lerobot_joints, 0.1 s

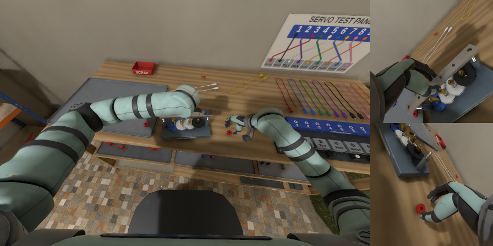R joints 21 46 -19 119 68 -85 37, 455 -220 43, -1 0 -100, 88 48 -1, 36, tips 12 15 105, 20 64 106, 5 63 106. L joints 73 28 -63 109 78 -124 130, 480 1 126, 0 0 -100, -100 -7 0, 19, tips 13 -24 104, 21 -55 105, 6 -55 105. Torso joints 239. Base. Head 1 48. Camera 138 0 553, 57 1 -82, 1 -100 0
{"right_j1.pos": 20.7, "right_j2.pos": 46.4, "right_j3.pos": -18.7, "right_j4.pos": 119.4, "right_j5.pos": 68.0, "right_j6.pos": -85.4, "right_j7.pos": 37.4, "right_grip.pos": 45, "right_thumb_x.pos": 12.3, "right_thumb_y.pos": 15.2, "right_thumb_z.pos": 104.6, "right_index_x.pos": 20.2, "right_index_y.pos": 64.1, "right_index_z.pos": 105.9, "right_middle_x.pos": 5.5, "right_middle_y.pos": 63.4, "right_middle_z.pos": 105.5, "left_j1.pos": 72.7, "left_j2.pos": 28.4, "left_j3.pos": -63.0, "left_j4.pos": 108.6, "left_j5.pos": 77.9, "left_j6.pos": -124.1, "left_j7.pos": 129.9, "left_grip.pos": 23, "left_thumb_x.pos": 13.0, "left_thumb_y.pos": -24.0, "left_thumb_z.pos": 104.4, "left_index_x.pos": 20.6, "left_index_y.pos": -54.9, "left_index_z.pos": 105.3, "left_middle_x.pos": 6.0, "left_middle_y.pos": -55.3, "left_middle_z.pos": 105.3, "t1.pos": 239.1, "forward.pos": 0.0, "left.pos": 0.0, "turn_left.pos": 0.0, "pan.pos": 0.8, "tilt.pos": 48.0}

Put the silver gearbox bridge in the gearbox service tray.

{"right_j1.pos": 21.3, "right_j2.pos": 46.3, "right_j3.pos": -18.9, "right_j4.pos": 119.8, "right_j5.pos": 68.2, "right_j6.pos": -86.2, "right_j7.pos": 38.5, "right_grip.pos": 44, "right_thumb_x.pos": 12.3, "right_thumb_y.pos": 16.3, "right_thumb_z.pos": 104.6, "right_index_x.pos": 20.2, "right_index_y.pos": 62.6, "right_index_z.pos": 105.9, "right_middle_x.pos": 5.5, "right_middle_y.pos": 63.2, "right_middle_z.pos": 105.5, "left_j1.pos": 72.4, "left_j2.pos": 29.1, "left_j3.pos": -62.8, "left_j4.pos": 109.0, "left_j5.pos": 77.9, "left_j6.pos": -123.9, "left_j7.pos": 129.6, "left_grip.pos": 4, "left_thumb_x.pos": 15.0, "left_thumb_y.pos": -44.8, "left_thumb_z.pos": 97.2, "left_index_x.pos": 18.4, "left_index_y.pos": -43.5, "left_index_z.pos": 102.0, "left_middle_x.pos": 4.7, "left_middle_y.pos": -44.9, "left_middle_z.pos": 101.2, "t1.pos": 239.1, "forward.pos": 0.0, "left.pos": 0.0, "turn_left.pos": 0.0, "pan.pos": 0.8, "tilt.pos": 48.0}
